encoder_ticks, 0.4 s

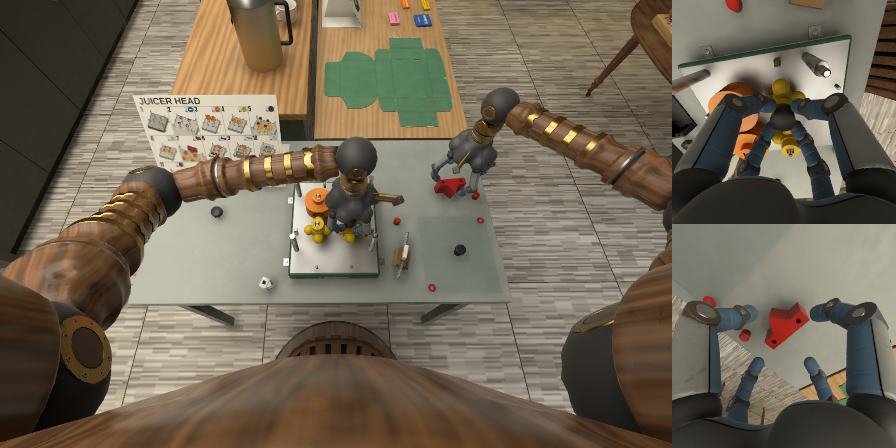R joints 62 69 -104 93 68 -78 30, 660 -389 90, 0 0 -100, 99 11 0, 104, tips 0 -62 179, 61 0 179, 0 62 179, -62 0 179. L joints 28 53 -97 116 53 -100 124, 473 -40 135, 1 1 -100, -80 -60 -1, 35, tips 0 27 179, 28 0 179, 0 -27 179, -25 0 179. Torso joints 469. Base. Head 0 64. Camera 99 -3 892, 44 0 -90, 0 -100 0
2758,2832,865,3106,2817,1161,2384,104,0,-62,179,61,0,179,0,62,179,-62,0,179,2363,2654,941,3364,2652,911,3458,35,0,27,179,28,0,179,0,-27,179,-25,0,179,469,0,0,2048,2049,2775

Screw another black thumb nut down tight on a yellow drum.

2759,2833,866,3108,2817,1160,2384,104,0,-61,179,62,0,179,0,62,179,-62,0,179,2348,2760,877,3365,2727,1014,2996,16,0,14,172,8,0,169,0,-9,169,-9,-1,169,468,0,0,2048,2049,2776
